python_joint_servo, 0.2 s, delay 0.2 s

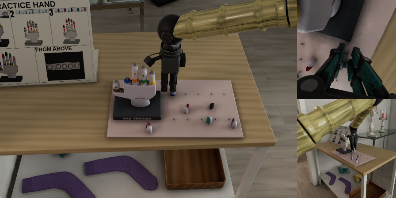R joints 120 26 44 86 -58 -64 -24, 848 -160 63, 0 0 -100, 91 -42 0, 17. Torso joints 482. Camera 156 228 869, 61 -27 -74, -42 -91 -1
arm.servo_j([2.098, 0.457, 0.765, 1.508, -1.006, -1.110, -0.420])
arm.gripper.move(0.017)
torso.move(0.482)

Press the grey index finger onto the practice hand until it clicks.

arm.servo_j([2.131, 0.465, 0.789, 1.504, -0.993, -1.159, -0.425])
arm.gripper.move(0.000)
